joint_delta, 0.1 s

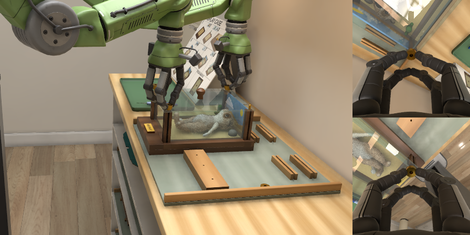R joints -27 -48 77 79 131 138 -68, 332 -57 138, -4 4 -100, -73 -68 0, 13, tips 18 -14 146, 18 15 146, -18 4 142, -18 -6 142. L joints -12 16 28 65 126 137 83, 573 102 137, 4 3 -100, -55 84 0, 12, tips 18 14 145, 18 -15 145, -18 -5 142, -18 5 142. Torso joints 840. Base. Camera 108 -1015 455, 25 91 -34, 97 -24 7

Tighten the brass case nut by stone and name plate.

R499516476518495509595487t500523488i500466481m500478487r500522487 L500498510491510492413488t500467479i500546466m500536473r500464473 B500500500
